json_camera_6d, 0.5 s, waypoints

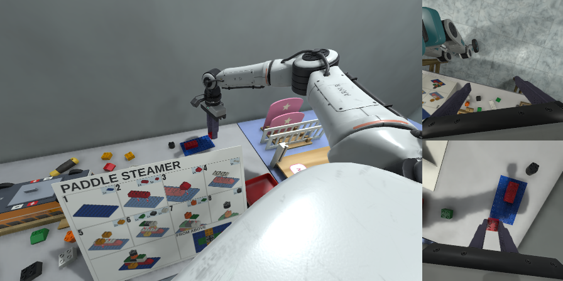R 7 -31 696, 0 73 68, -52 -58 63, 30. L -452 310 1, 0 73 68, -78 43 -46, 128. Base. Head -39 43. Camera 531, 0 -73 -68
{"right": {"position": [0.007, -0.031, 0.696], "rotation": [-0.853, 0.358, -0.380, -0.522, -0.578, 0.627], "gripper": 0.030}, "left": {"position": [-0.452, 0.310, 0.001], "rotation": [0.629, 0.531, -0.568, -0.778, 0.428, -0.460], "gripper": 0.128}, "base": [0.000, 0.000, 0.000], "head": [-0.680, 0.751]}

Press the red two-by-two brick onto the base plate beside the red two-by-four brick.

{"right": {"position": [-0.055, -0.021, 0.719], "rotation": [-0.910, 0.285, -0.300, -0.414, -0.625, 0.662], "gripper": 0.020}, "left": {"position": [-0.452, 0.310, 0.001], "rotation": [0.629, 0.531, -0.568, -0.778, 0.429, -0.460], "gripper": 0.128}, "base": [0.000, 0.000, 0.000], "head": [-0.679, 0.751]}
